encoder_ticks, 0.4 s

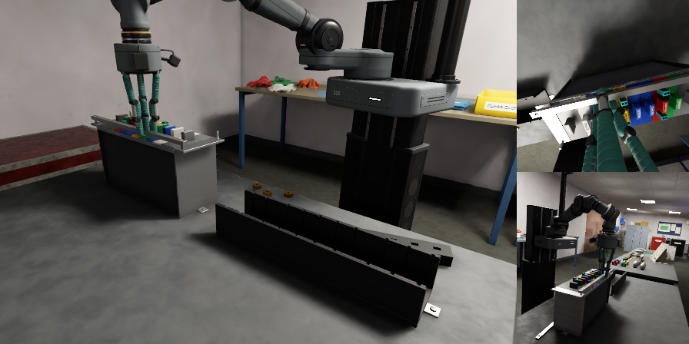R joints 28 -15 57 54 -24 83 -82, 673 -187 208, -1 0 -100, 70 -71 0, 22. Torso joints 807. Base. Camera 941 623 408, -57 -74 -36, -80 60 2
2372,1874,2693,2662,1776,2989,1120,22,807,0,0,2048

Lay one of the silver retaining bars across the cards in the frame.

2400,1837,2717,2660,1784,2961,1141,0,807,0,0,2048
